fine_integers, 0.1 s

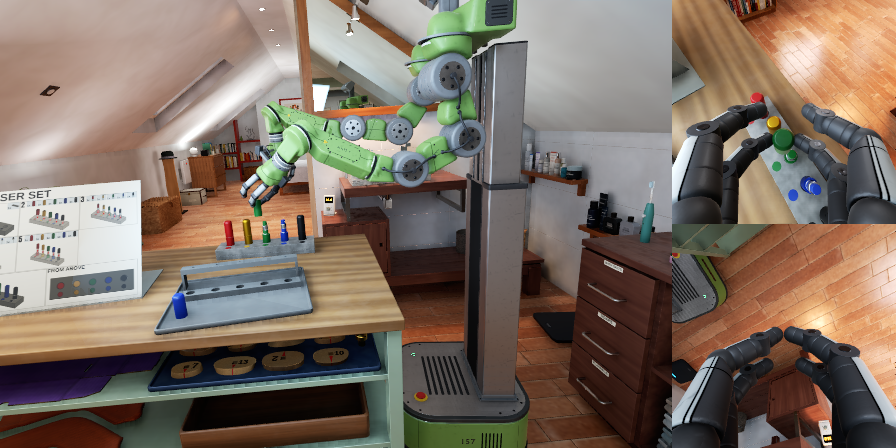R 646 -199 175, -1 -11 -99, 94 -33 3, 0, tips 18 -8 146, 18 8 147, -18 20 147, -18 -20 147. L 638 200 175, 68 -32 -66, -43 -90 -1, 33, tips 18 25 147, 18 -25 146, -18 -18 148, -18 18 148. Base. Camera 284 1288 369, 10 -96 -25, -99 -9 -7
64561,-19864,17519,24988,17610,-1022,15,1842,-805,14626,1842,810,14657,-1842,1971,14696,-1842,-1973,14679,63824,19990,17541,26501,-6042,11946,3326,1839,2461,14685,1842,-2466,14649,-1842,-1795,14795,-1842,1769,14788,0,0,0

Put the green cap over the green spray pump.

64563,-19831,17523,24986,17609,-1025,11,1842,-793,14622,1842,803,14661,-1842,2015,14753,-1842,-1988,14673,63753,19679,16356,26418,-6264,11860,3313,1839,2456,14688,1842,-2457,14654,-1842,-917,14538,-1842,811,14490,7,-19,0
